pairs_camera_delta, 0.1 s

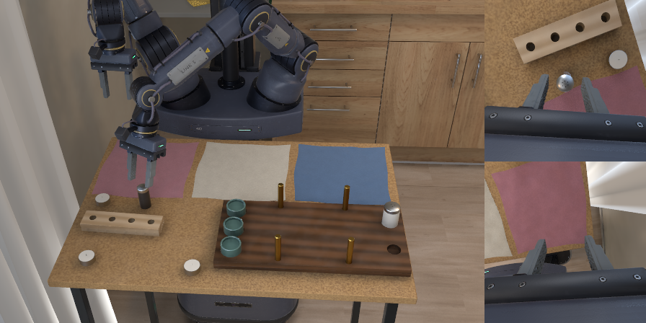R -332 -182 1580, 1 87 50, -98 -8 17, 55. L -256 43 1483, -13 92 38, -84 -31 45, 47. Base. Camera 1026, -3 -79 -61

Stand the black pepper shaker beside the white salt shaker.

R: position x=+0 y=+0 z=+0 | L: position x=+0 y=+10 z=+9 rotation rx=+0.1 ry=-0.2 rz=+0.3 grip=-3 | base forward=+0 left=+0 turn_left=+0.0
